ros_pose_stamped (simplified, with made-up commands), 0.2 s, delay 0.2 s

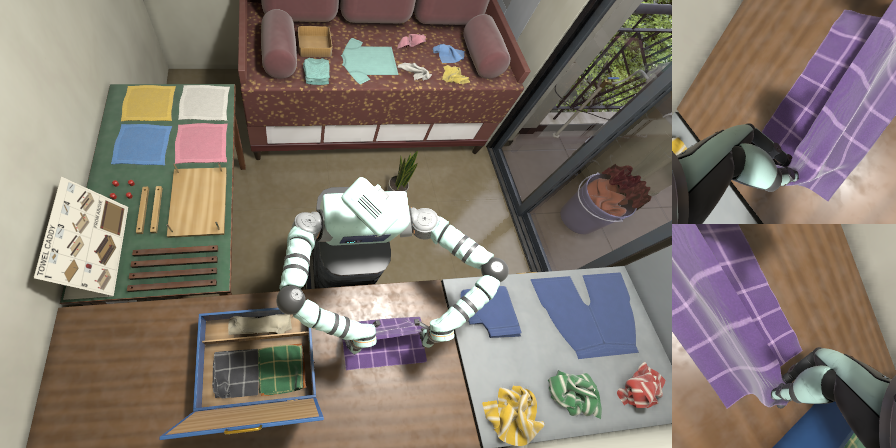R 475 -82 102, -58 -25 -77, 79 6 -61, 0, tips 14 41 104, 17 48 107, 3 36 105. L 476 217 102, -60 11 -79, -79 8 61, 0, tips 13 -34 104, 19 -40 105, 2 -39 106. Base. Camera 715 -296 1580, -44 13 -89, 10 99 9
right_pose: {position: {x: 0.4750, y: -0.0822, z: 0.1016}, orientation: {x: -0.614, y: -0.714, z: 0.303, w: 0.146}}
right_gripper: {position: 0.0000}
right_thumb: {thumb_x: 0.0141, thumb_y: 0.0407, thumb_z: 0.1044}
right_index: {index_x: 0.0166, index_y: 0.0477, index_z: 0.1068}
right_middle: {middle_x: 0.0031, middle_y: 0.0364, middle_z: 0.1047}
left_pose: {position: {x: 0.4762, y: 0.2169, z: 0.1021}, orientation: {x: 0.629, y: -0.707, z: -0.253, w: 0.199}}
left_gripper: {position: 0.0000}
left_thumb: {thumb_x: 0.0127, thumb_y: -0.0344, thumb_z: 0.1044}
left_index: {index_x: 0.0192, index_y: -0.0403, index_z: 0.1050}
left_middle: {middle_x: 0.0019, middle_y: -0.0390, middle_z: 0.1061}
base: {forward: 0.0000, left: 0.0000, turn_left: 0.000}

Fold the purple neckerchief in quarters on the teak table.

right_pose: {position: {x: 0.5137, y: -0.0807, z: 0.0757}, orientation: {x: -0.627, y: -0.720, z: 0.274, w: 0.115}}
right_thumb: {thumb_x: 0.0152, thumb_y: 0.0580, thumb_z: 0.0970}
right_index: {index_x: 0.0169, index_y: 0.0320, index_z: 0.1009}
right_middle: {middle_x: 0.0042, middle_y: 0.0331, middle_z: 0.1023}
left_pose: {position: {x: 0.5136, y: 0.2182, z: 0.0759}, orientation: {x: 0.639, y: -0.715, z: -0.228, w: 0.169}}
left_thumb: {thumb_x: 0.0147, thumb_y: -0.0515, thumb_z: 0.0975}
left_index: {index_x: 0.0158, index_y: -0.0278, index_z: 0.0991}
left_middle: {middle_x: 0.0039, middle_y: -0.0321, middle_z: 0.1022}
